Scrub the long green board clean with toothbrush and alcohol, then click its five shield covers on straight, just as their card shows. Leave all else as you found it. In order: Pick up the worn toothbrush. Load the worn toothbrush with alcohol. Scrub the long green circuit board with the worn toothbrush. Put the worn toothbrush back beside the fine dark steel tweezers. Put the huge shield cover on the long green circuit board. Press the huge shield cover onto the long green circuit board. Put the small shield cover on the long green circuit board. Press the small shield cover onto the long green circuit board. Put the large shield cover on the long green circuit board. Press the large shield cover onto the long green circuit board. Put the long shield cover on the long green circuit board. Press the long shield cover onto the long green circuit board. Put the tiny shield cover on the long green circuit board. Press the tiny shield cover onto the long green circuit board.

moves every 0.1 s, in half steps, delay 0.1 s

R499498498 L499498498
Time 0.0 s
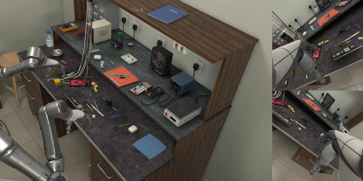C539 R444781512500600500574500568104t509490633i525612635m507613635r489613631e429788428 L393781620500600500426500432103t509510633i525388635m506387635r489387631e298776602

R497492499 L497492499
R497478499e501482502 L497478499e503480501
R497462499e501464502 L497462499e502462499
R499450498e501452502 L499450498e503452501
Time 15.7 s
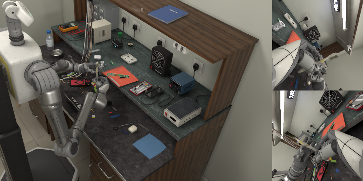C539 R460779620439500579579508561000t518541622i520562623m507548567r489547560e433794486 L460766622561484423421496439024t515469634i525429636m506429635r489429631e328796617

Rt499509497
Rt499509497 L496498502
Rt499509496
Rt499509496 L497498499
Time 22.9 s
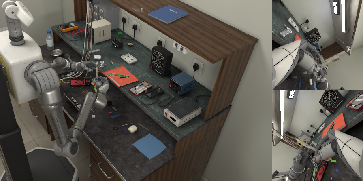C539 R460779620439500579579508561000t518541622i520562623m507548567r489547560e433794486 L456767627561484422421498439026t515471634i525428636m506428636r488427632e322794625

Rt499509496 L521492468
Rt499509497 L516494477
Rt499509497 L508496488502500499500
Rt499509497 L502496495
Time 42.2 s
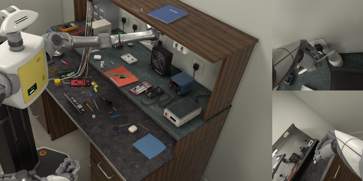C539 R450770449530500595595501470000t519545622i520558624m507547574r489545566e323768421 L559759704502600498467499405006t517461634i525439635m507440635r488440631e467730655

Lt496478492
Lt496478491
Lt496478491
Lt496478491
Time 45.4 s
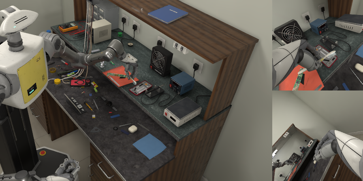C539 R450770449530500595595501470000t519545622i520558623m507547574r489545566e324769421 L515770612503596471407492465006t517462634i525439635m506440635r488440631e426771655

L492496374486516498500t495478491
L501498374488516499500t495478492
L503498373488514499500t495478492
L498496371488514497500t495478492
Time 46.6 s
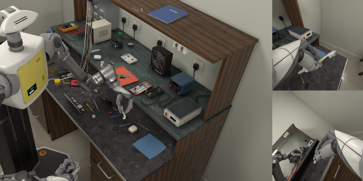C539 R450770448530500595595501470000t519545622i520558623m507547574r489545566e324768421 L504769531494586449400492497006t517462634i525439635m507440635r488440631e445784612

L458498418490512498500t495478491
L477498445493508499500t495478491
L491498471t495478491
Lt495478492
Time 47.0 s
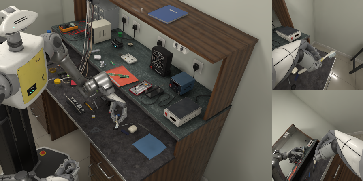C539 R450770448530500595595501470000t519545622i520558623m507547574r489545566e323768421 L497769514491583445400493505006t517462634i525439635m507440635r488440631e444786601

L498498501t495478492
Lt495478492
Lt495478492
Lt495478492
L500500504t495478491
L499500507t495478491
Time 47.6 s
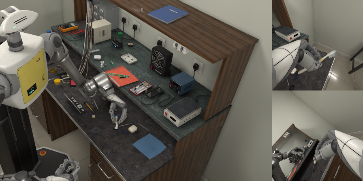C539 R450770448530500595595501470000t519545622i520558623m507547574r489545566e324768421 L497769514491583445400493505006t517462634i525439635m507440635r488440631e444786600

L499500507t495478492
Lt495478492
Lt495478492
Lt495478492
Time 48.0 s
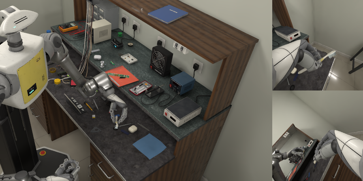C539 R450770448530500595595501470000t519545622i520558623m507547574r489545566e324768421 L497769514491583445400493505006t517462634i525439635m507440635r488440631e444786600

L499498503t495478491 B500500501
Lt495478491 B500500506
Lt495478491 B500500514
Lt495478492 B500500524
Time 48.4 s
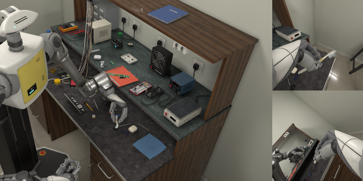C539 R451770449529500596596501471000t519545622i520558623m507547574r489545566e324768421 L497769516492583444400493504006t517462634i525439635m507440635r488440631e444786601

Lt495478492 B500500534
Lt495478492 B500500544
Lt495478492 B500500552
Lt495478492 B500500560
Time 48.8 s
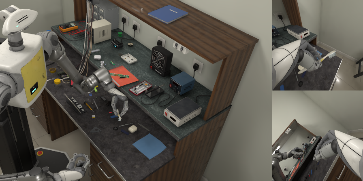C539 R460770460519500598598501481000t519545622i520558623m507547574r489545566e336768418 L499769531498583444400493493006t517462634i525439635m507440635r488440631e438786608

Lt495478491 B500500566
Lt495478491 B500500572
Lt495478491 B500500577
Lt495478492 B500500581
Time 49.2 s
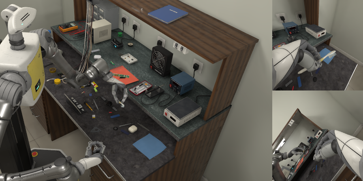C539 R475770481499500600600501501000t519545622i520558623m507547574r489545566e360768415 L499769558509583445404493474006t517462634i525439635m507440635r488440631e424786622

Lt495478492 B500500583
Lt495478492 B500501584
Lt495478492 B500501584
Lt495478492 B500500583
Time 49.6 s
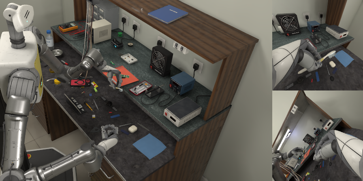C539 R487770510475500597597501525000t519545622i520558623m507547574r489545566e390768419 L492769591522583448413493452006t517462634i525439635m507440635r488440631e404786634

Ri500497499 Lt495478491 B500500580
Lt495478491 B500500576
Lt495478491 B500500571
Lt495478492 B500500565
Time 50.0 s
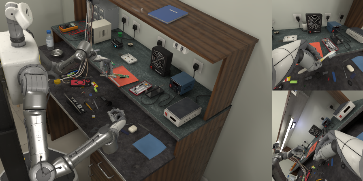C539 R491770540453500589589501547000t519545622i519558624m507547574r489545566e418769429 L477769619533583455426493433006t517462634i525439635m507440635r488440631e381786642

Ri501498499 Lt495478492 B500500558
Lt495478492 B500500550
R497498499 Lt495478492 B500500542
Lt495478492 B500500532
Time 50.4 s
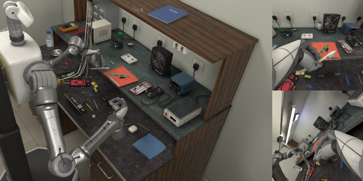C539 R490770561440500580580501560000t519545622i520558624m507547574r489545566e437769441 L463769637540583461438493422006t517462634i525439635m507440635r488440631e364786644

Lt495478491 B500500522
Lt495478491 B500500512
Lt495478492
Lt495478492
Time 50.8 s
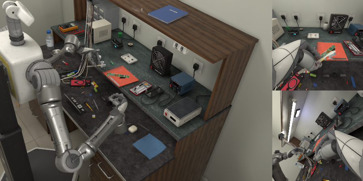C539 R489770568435500576576501565000t519545622i520558624m507547574r489545566e444768446 L458769643542583463443493418006t517462634i525439635m507440635r488440631e357786644

Lt495478492
Lt495478492
Lt495478491
Lt495478491
Lt495478492
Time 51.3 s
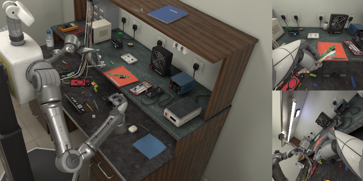C539 R489770568435500576576501565000t519545622i520558624m507547574r489545566e444768446 L458769643542583463442493418006t517462634i525439635m507440635r488440631e357786644

Lt495478492
Lt495478492
Lt495478492
R496498502 Lt495478492
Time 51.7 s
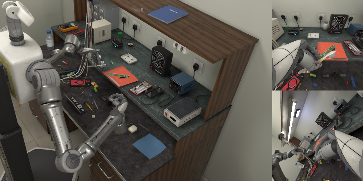C539 R489770568435500576576501565000t519545622i520558624m507547574r489545566e444768446 L458769643542583463442493419006t517462634i525439635m507440635r488440631e357786644

R499498512497496495500 L497496499502498504500t495478491
R503498525493490485500 L499494498506498508500t495478491
R509498549486482475500 L505492496512496516500t495478492
R512500569480476465500 L507490492515494524500t495478492
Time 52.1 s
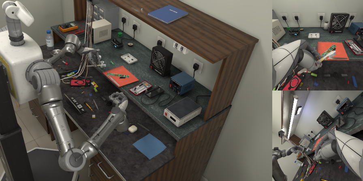C539 R489771571432507573573498568000t519545622i520558624m507547574r489545566e448768448 L458768643539585466444493418006t517462634i525439635m507440635r488440631e359785645

R514500582477472460500 L507486492517494527500t495478492
R512498583477470455500 L508482490519496527500t495478492e566452538
R510498579478472457500 L509482487518496525500t495478491e547388626
R508498575479474459500 L505486491516494526500t495478491e537334670
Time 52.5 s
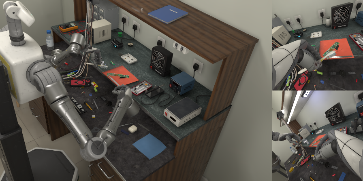C539 R492773587425537554555491583000t519545622i520558624m507547574r489545566e470762460 L460766641524595479448494415006t517462634i525439635m507440635r488440631e372778649

R507498578479474459500 L500490500516492526500t495478492e546308648
R506498581478472457500 L501488497515492528500t495478492e561310599
R507498583475472456500t500502500 L504486494516492530500t495478492e571324558
R507500583477472455500 L505484491515494528500t495478492e571344525
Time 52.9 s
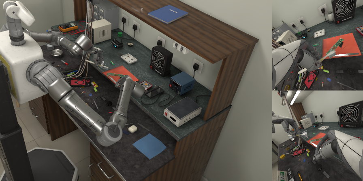C539 R494774603430564531534491594000t519545622i520558624m507547574r489545566e488755478 L461765640506600493455496411006t517462634i525439635m507440635r488440631e382743678

R506500574480474461500t500502499 L506486493514494526500t495478492e563372504
R503498563482478466500 L502488495512494521500t495478491e551404492
R499498547488486475500 L500490496509496515500t495478491e535434490
R498498529494490483500 L498494496505498511500t495478492e523458492
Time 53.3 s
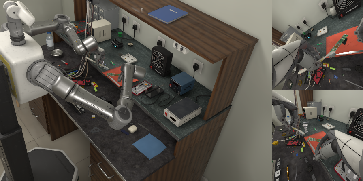C539 R496776617446583509515499599000t519545622i520558624m507547574r489545566e499748500 L461763639489599503460499409006t517462634i525439635m507440635r488440631e395716680

R498498514496496491500 L499496498t495478492
L499496498t495478492
Lt495478492
Lt495478491
